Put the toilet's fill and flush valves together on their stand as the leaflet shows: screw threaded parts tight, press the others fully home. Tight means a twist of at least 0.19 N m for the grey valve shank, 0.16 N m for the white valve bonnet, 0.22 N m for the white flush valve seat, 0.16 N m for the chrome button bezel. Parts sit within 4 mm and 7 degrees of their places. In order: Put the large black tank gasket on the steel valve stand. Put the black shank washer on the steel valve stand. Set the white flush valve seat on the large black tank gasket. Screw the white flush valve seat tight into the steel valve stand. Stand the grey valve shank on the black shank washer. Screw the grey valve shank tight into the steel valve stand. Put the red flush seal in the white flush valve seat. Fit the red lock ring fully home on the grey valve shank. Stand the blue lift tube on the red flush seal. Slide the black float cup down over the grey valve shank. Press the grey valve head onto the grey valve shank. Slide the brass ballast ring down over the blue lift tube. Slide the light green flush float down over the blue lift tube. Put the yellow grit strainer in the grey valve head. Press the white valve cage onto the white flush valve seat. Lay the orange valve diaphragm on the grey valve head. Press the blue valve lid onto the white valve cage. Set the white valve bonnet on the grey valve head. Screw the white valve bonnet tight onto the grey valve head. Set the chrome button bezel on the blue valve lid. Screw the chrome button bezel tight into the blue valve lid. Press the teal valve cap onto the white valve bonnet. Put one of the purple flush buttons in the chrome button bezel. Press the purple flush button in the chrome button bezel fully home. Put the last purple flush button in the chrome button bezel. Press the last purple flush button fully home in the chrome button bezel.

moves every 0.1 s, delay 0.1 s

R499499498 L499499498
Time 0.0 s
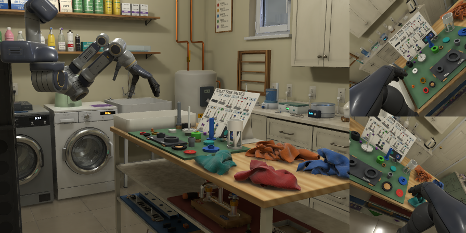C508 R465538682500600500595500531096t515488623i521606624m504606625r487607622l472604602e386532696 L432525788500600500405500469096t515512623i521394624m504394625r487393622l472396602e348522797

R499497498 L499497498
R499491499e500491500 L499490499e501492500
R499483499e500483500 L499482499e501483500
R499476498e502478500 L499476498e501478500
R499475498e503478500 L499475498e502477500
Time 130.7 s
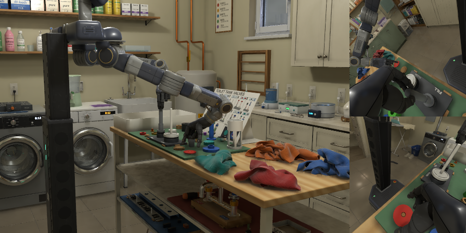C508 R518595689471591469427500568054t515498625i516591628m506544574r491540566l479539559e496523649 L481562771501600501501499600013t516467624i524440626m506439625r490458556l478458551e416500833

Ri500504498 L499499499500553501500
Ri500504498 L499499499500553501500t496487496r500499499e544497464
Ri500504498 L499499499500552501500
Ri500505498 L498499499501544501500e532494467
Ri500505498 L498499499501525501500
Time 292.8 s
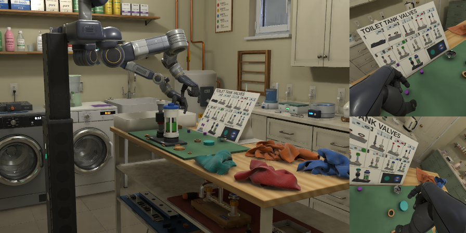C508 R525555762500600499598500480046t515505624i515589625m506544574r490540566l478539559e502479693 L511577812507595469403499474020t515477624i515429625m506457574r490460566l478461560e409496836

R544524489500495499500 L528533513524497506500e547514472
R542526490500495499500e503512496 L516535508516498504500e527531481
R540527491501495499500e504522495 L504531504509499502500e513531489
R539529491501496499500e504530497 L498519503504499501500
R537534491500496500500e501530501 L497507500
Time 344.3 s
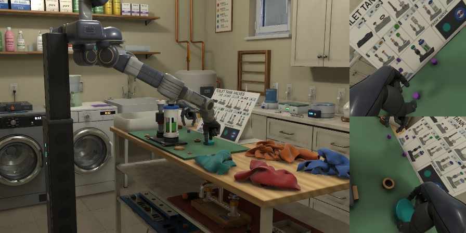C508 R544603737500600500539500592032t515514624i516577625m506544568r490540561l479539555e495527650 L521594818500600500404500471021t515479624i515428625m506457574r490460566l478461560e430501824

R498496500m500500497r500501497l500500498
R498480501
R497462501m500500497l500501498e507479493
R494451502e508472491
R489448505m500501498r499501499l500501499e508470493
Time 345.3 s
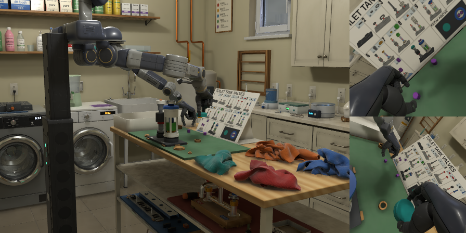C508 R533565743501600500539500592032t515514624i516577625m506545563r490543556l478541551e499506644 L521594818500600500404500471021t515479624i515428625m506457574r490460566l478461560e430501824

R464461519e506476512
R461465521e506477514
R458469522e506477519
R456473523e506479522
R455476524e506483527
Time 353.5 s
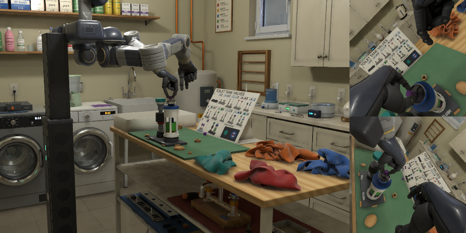C508 R512532711500600500531500595046t515505624i515589626m506543574r490540566l479539560e479497615 L495545745500600500404500471005t515466624i516439625m506455563r490458556l478458551e440472808

hold
hold
hold
hold
L498502500
L497504500
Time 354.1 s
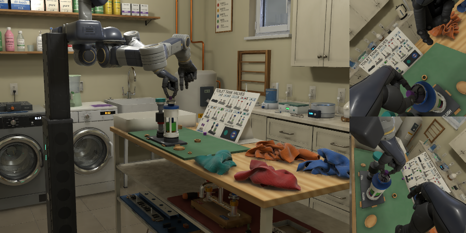C508 R512532712500600500531500595046t515505624i515589626m506543574r490540566l479539560e479496615 L495545746500600500404500471005t515466624i516439625m506455563r490458556l478458551e440472809

L496505500
L497505500
L498505500
L499504500
L498503501
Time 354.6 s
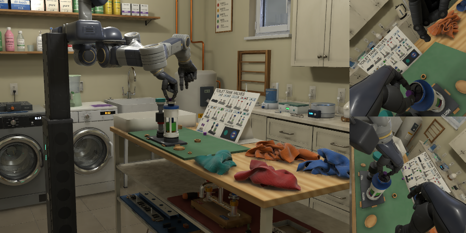C508 R512532712500600500531500595046t515505624i515589626m506543574r490540566l479539560e479496615 L495548745500600500404500471004t516466623i516439625m506455563r490458556l478458551e441474809

hold
hold
L498500502t500495499i501505499
L498499502t500499500i500501500
L498499502t500501500i500499500
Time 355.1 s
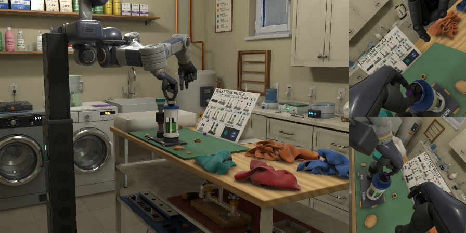C508 R512532712500600500531500595046t515505624i515589626m506543574r490540566l479539560e479496615 L495548745500600500404500471005t516466624i516438625m506455563r490458556l478458551e441474809

L498497502t500502500i500498500
L500492502t500504500i500497500
L504487502i500497500e498492499
L509490505t500504500m500500502r500501502l500501501e498494499
L512497506t499504500i499498500m500500506r500501504l500501503
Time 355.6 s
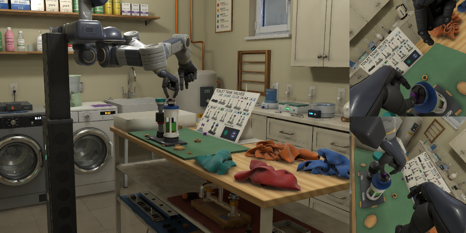C508 R512532712500600500531500595046t515505624i515589626m506543574r490540566l479539560e479496615 L496545746500600500404500471011t516470624i516435625m506455563r490458556l478458551e440472809

L508502505i499498500l500501503
L502505502t499503500m500500505r500501507l501502506
L499507500m500501506r500501505
L498507500m500501504r500501505l500500503
Lt500501501m500501503r500500502l500500502
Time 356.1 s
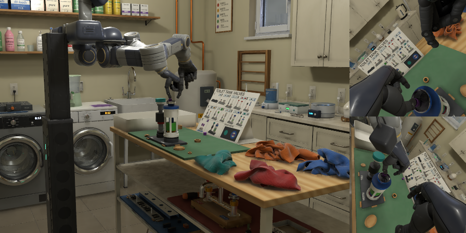C508 R512532712500600500531500595046t515505624i515589626m506543574r490540566l479539560e479496615 L500546748500600500404500471015t515474623i515432625m507456571r490460564l479461558e440474809

L498505501m500500502
hold
hold
R507496486e492501493 L498497501t500507501i500496500
R514494471e484504487 L498488502
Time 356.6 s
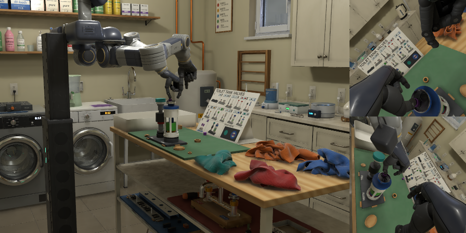C508 R512532711500600500531500595046t515505624i515589626m506543574r490540566l479539560e479497615 L499546748499600499404499471014t515473624i515432625m507457574r490460566l478461559e440474809

R515498468e483506487 L503477505501501499500
R511503473 L507475510502502500500t500501500
R505503485 L518489522502504500500t500499500
L527509534503506500500e494510512
R500499502 L531521539504508501500e497515510
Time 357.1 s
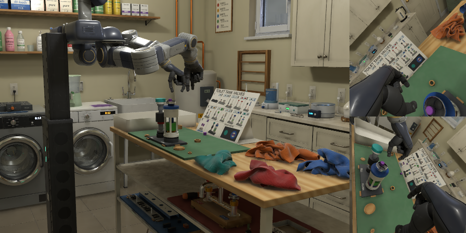C508 R518532698500600500531500595046t515505624i515589626m506543574r490540566l479539560e472500610 L506539754499600502403500475022t515479625i515428625m507457574r490460566l478461559e437471811

L531525537504509501500e500519508
L529527534505510500500e502521506
L528528533505511499500e503522504
L527529532505511500500e504524502
L526531532506511500500e506526499
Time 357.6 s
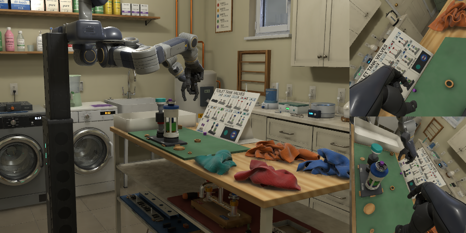C508 R519532698500600500531500595046t515505624i515589626m506543574r490540566l479539560e472500610 L523554774499599511400499493022t515479625i515428625m507457574r490460566l478461559e437480815

L526533531506511499500e506526497
L525536530505511499500e508529494
L524537528505510498500
L522540525505509498500
L519542522504509498500
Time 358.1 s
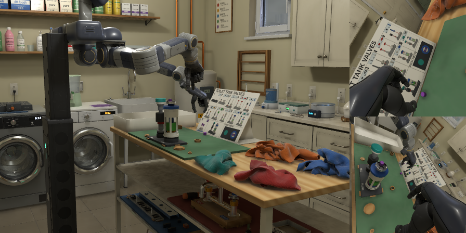C508 R519532698500600500531500595046t515505624i515589626m506543574r490540566l479539560e472500610 L537573791502598521401499513022t515479625i515428625m507457574r490460566l478461559e441495813

L515544518503508499500
L508541511502505499500
L502533505502502499500e505523483
L500518501501501499500e502511489
L499505499
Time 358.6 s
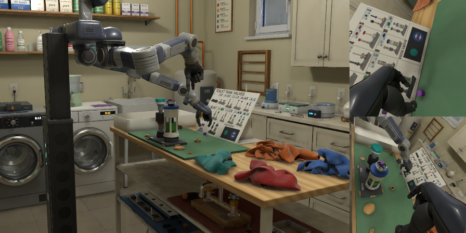C508 R519532698500600500531500595046t515505624i515589626m506543574r490540566l479539560e472500610 L543593798505597525402499522022t515479625i515428625m507457574r490460566l478461559e444513805

L498500499
hold
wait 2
L498499499
hold
hold
